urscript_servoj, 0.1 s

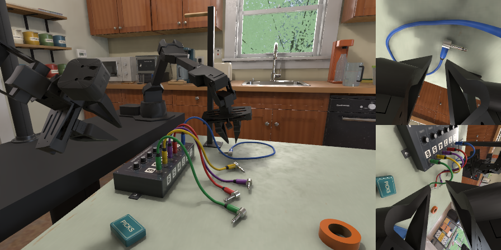R joints 28 -5 126 65 33 -20, 373 -185 178, 28 72 -63, -11 68 72, 26. L joints 39 46 60 -20 80 137, 516 195 53, 15 32 -93, -98 -4 -17, 23. Camera 646 -494 295, -37 89 -27, 93 38 -2
servoj([0.4972, -0.0837, 2.2037, 1.1377, 0.5815, -0.3440]) # right
rq_move(156) # right
servoj([0.6746, 0.8020, 1.0460, -0.3573, 1.3986, 2.3928]) # left
rq_move(167) # left

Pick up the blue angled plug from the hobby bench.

servoj([0.6711, 0.8075, 1.0458, -0.3520, 1.3951, 2.4005]) # left
